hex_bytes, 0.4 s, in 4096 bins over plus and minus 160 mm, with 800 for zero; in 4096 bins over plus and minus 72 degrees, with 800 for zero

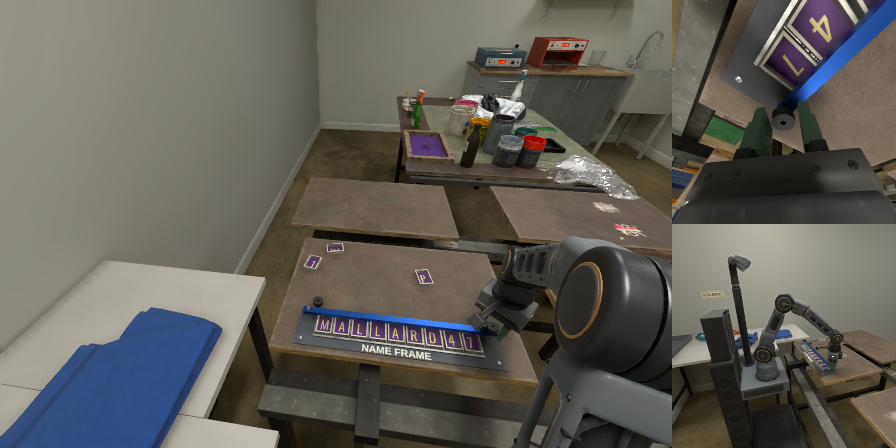R 359 580 375, 0 100 0, -66 0 75, 35. Base. Head 9 37. Camera 628, 0 61 79, 100 0 0

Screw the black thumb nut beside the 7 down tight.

8008008008037FE2B2A11800800800800800
